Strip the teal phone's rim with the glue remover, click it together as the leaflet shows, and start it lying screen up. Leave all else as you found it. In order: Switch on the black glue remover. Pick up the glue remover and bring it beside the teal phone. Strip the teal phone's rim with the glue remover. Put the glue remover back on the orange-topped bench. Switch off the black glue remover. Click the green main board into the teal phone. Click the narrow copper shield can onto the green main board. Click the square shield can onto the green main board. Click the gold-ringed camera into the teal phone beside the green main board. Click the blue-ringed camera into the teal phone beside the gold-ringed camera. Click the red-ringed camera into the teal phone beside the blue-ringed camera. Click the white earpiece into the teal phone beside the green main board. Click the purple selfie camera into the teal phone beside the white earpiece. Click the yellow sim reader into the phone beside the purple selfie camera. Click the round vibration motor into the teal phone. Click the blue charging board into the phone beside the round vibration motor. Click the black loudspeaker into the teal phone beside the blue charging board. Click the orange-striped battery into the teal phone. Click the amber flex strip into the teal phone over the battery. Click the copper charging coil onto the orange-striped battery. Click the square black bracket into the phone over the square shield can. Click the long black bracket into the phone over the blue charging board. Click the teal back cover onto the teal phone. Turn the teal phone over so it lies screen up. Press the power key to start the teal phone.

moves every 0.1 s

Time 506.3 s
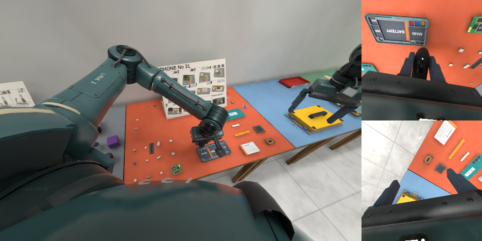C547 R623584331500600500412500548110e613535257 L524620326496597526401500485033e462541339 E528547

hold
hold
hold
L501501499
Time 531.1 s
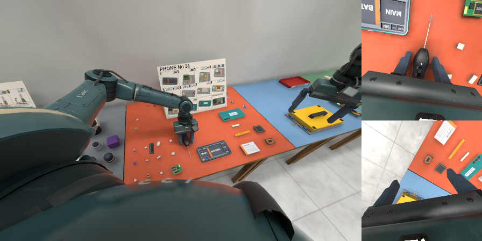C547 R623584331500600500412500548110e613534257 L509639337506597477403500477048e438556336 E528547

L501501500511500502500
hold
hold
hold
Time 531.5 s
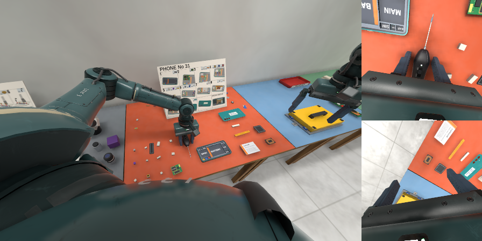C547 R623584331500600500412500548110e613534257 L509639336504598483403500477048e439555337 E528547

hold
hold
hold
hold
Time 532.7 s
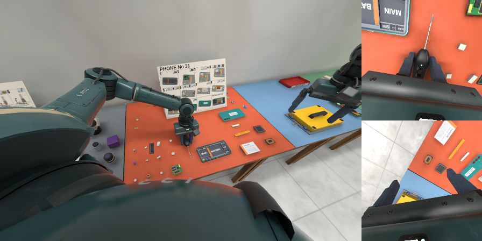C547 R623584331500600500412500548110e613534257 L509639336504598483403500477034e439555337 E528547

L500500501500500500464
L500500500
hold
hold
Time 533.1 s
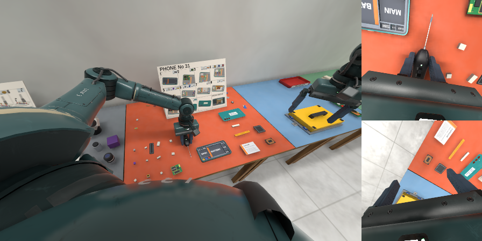C547 R623584331500600500412500548110e613534257 L509639337504598483403500477033e439555336 E528547

hold
hold
hold
hold
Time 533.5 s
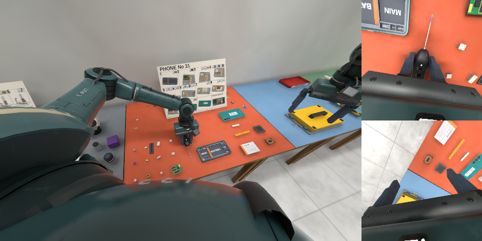C547 R623584331500600500412500548110e613534257 L509639337504598483403500477033e439555337 E528547

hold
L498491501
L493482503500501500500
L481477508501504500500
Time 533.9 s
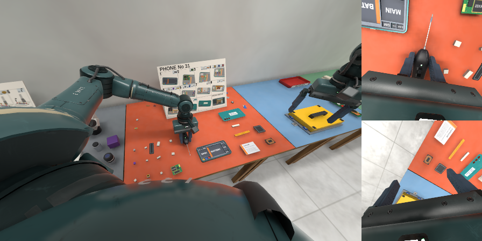C547 R623584331500600500412500548110e613534257 L507634337504598483402500478033e437553336 E528547

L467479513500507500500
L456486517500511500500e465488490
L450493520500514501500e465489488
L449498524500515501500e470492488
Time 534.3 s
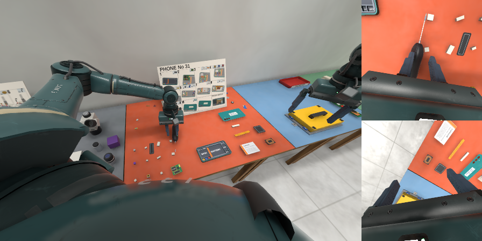C547 R623584331500600500412500548110e613534257 L488629345501599483400500495034e423549333 E528547

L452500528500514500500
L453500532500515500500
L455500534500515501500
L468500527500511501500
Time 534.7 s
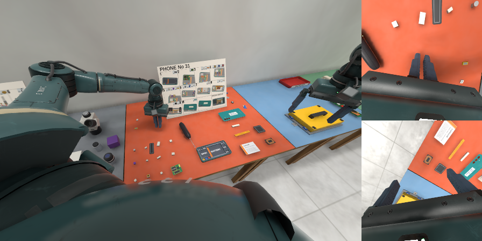C547 R623584331500600500412500548110e613534257 L469629358498598483401500515005e414547328 E528547

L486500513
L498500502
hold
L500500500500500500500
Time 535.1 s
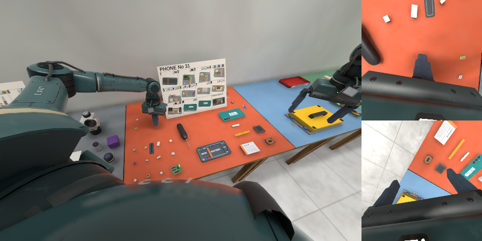C547 R623584331500600500412500548110e613534257 L467629359497598483401500517000e413547328 E528547

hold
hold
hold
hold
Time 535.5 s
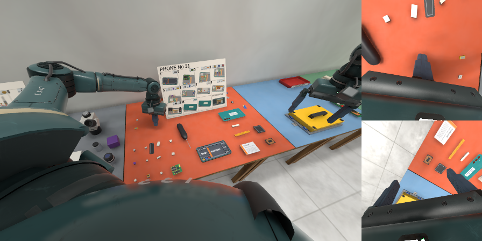C547 R623584331500600500412500548110e613534257 L467629359497598483401500517000e413547328 E528547

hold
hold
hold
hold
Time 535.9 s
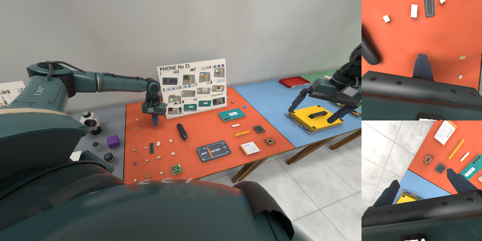C547 R623584331500600500412500548110e613534257 L467629359497598483401500517000e413547328 E528547

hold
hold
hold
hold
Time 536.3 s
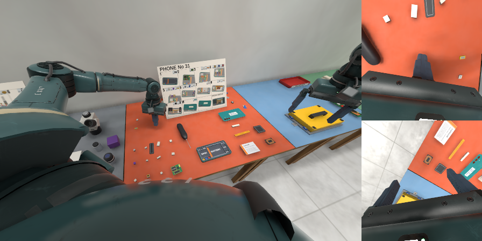C547 R623584331500600500412500548110e613534257 L467629359497598483401500517000e413547328 E528547

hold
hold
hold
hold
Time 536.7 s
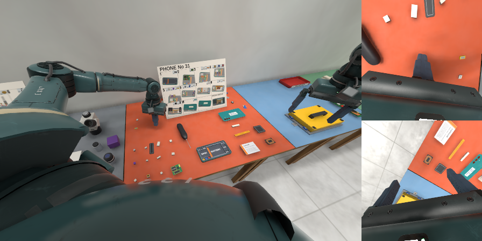C547 R623584331500600500412500548110e613534257 L467629359497598483401500517000e413547328 E528547

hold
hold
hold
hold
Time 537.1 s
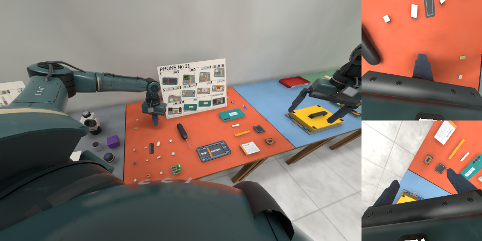C547 R623584331500600500412500548110e613534257 L467629359497598483401500517000e413547328 E528547

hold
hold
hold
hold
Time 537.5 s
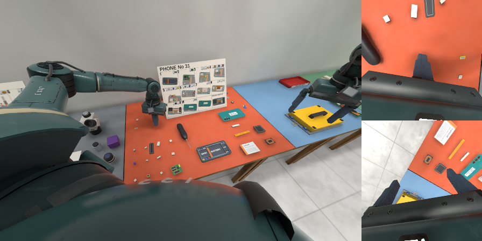C547 R623584331500600500412500548110e613534257 L467629359497598483401500517000e413547328 E528547

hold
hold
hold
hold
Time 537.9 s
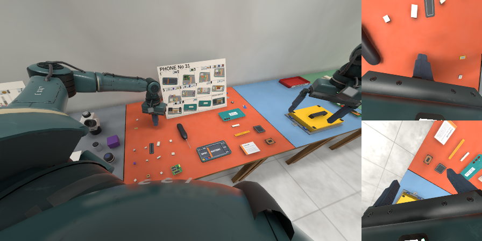C547 R623584331500600500412500548110e613534257 L467629359497598483401500517000e413547328 E528547

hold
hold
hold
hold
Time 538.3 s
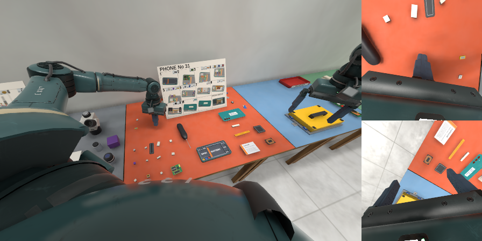C547 R623584331500600500412500548110e613534257 L467629359497598483401500517000e413547328 E528547

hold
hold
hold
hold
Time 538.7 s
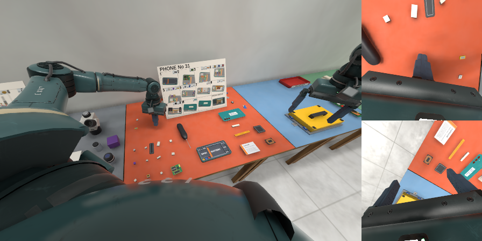C547 R623584331500600500412500548110e613534257 L467629359497598483401500517000e413547328 E528547

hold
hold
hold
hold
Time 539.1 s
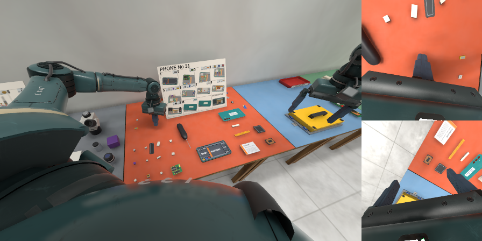C547 R623584331500600500412500548110e613534257 L467629359497598483401500517000e413547328 E528547

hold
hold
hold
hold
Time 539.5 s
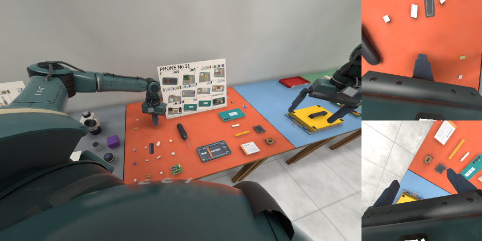C547 R623584331500600500412500548110e613534257 L467629359497598483401500517000e413547328 E528547

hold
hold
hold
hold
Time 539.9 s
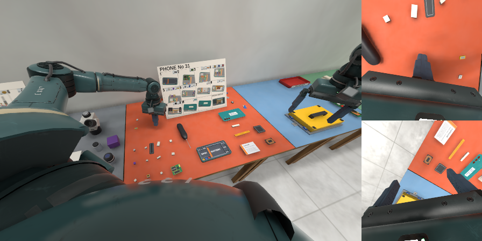C547 R623584331500600500412500548110e613534257 L467629359497598483401500517000e413547328 E528547

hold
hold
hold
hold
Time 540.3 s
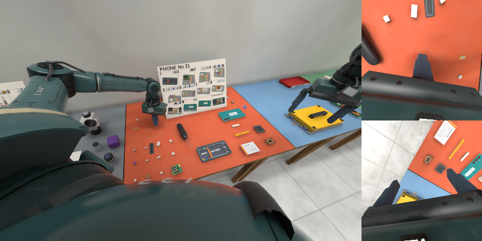C547 R623584331500600500412500548110e613534257 L467629359497598483401500517000e413547328 E528547

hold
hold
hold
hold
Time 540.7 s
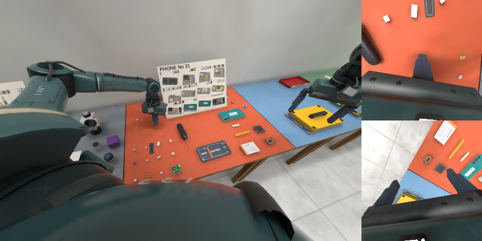C547 R623584331500600500412500548110e613534257 L467629359497598483401500517000e413547328 E528547

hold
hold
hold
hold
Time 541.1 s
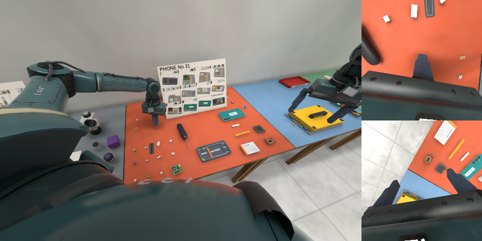C547 R623584331500600500412500548110e613534257 L467629359497598483401500517000e413547328 E528547

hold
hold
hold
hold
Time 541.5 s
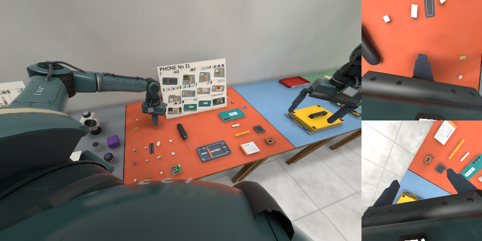C547 R623584331500600500412500548110e613534257 L467629359497598483401500517000e413547328 E528547

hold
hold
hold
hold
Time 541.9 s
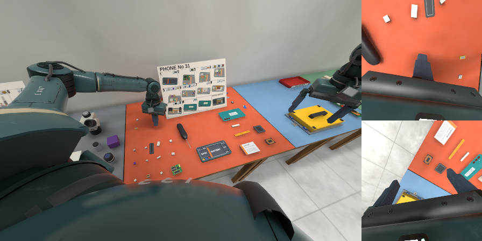C547 R623584331500600500412500548110e613534257 L467629359497598483401500517000e413547328 E528547

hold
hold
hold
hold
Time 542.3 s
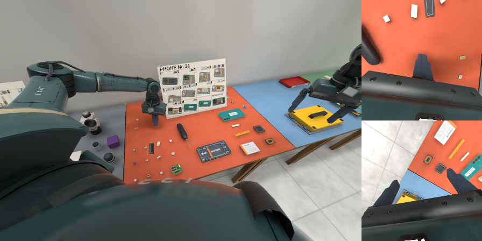C547 R623584331500600500412500548110e613534257 L467629359497598483401500517000e413547328 E528547

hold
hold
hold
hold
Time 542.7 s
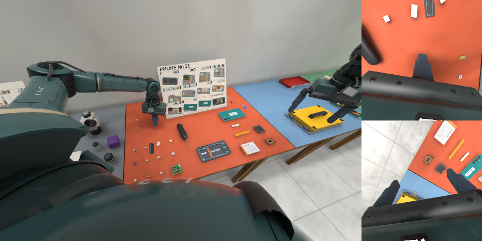C547 R623584331500600500412500548110e613534257 L467629359497598483401500517000e413547328 E528547

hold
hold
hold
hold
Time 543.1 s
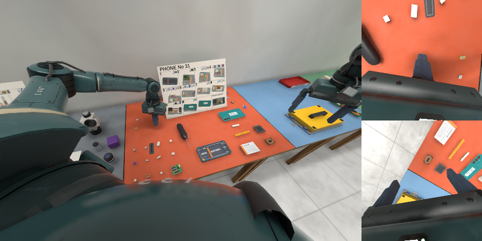C547 R623584331500600500412500548110e613534257 L467629359497598483401500517000e413547328 E528547

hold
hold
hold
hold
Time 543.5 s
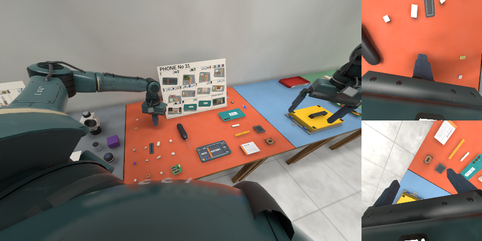C547 R623584331500600500412500548110e613534257 L467629359497598483401500517000e413547328 E528547

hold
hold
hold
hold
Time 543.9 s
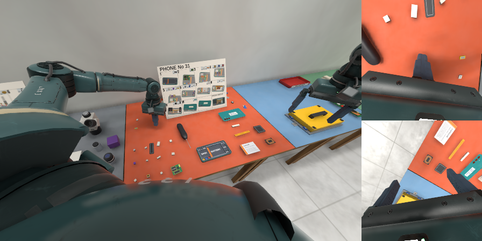C547 R623584331500600500412500548110e613534257 L467629359497598483401500517000e413547328 E528547

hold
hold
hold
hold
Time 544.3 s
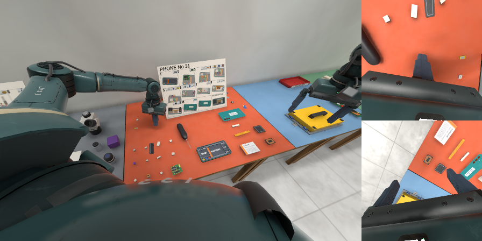C547 R623584331500600500412500548110e613534257 L467629359497598483401500517000e413547328 E528547

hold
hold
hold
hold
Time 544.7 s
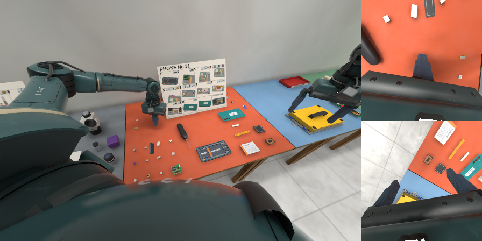C547 R623584331500600500412500548110e613534257 L467629359497598483401500517000e413547328 E528547

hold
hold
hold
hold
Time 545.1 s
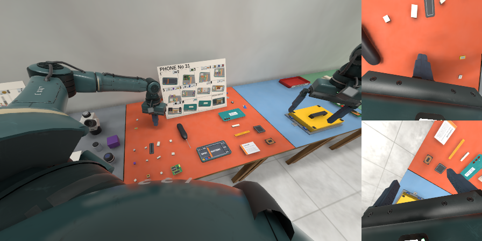C547 R623584331500600500412500548110e613534257 L467629359497598483401500517000e413547328 E528547

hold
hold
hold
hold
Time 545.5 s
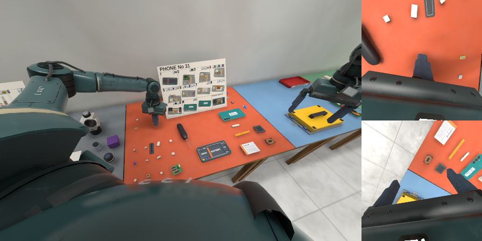C547 R623584331500600500412500548110e613534257 L467629359497598483401500517000e413547328 E528547

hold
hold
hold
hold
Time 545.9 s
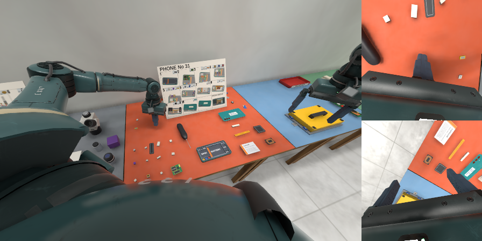C547 R623584331500600500412500548110e613534257 L467629359497598483401500517000e413547328 E528547

hold
hold
hold
hold
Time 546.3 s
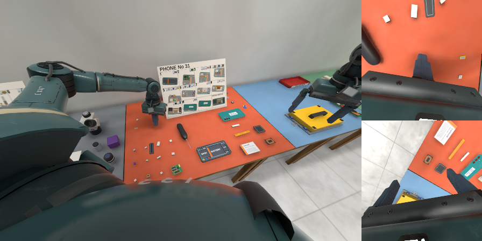C547 R623584331500600500412500548110e613534257 L467629359497598483401500517000e413547328 E528547

hold
hold
hold
hold
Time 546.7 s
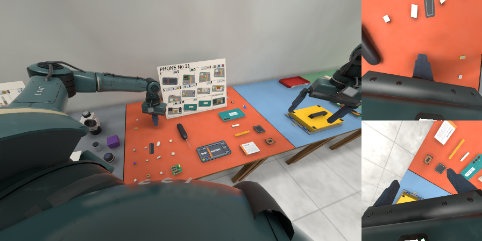C547 R623584331500600500412500548110e613534257 L467629359497598483401500517000e413547328 E528547

hold
hold
hold
hold
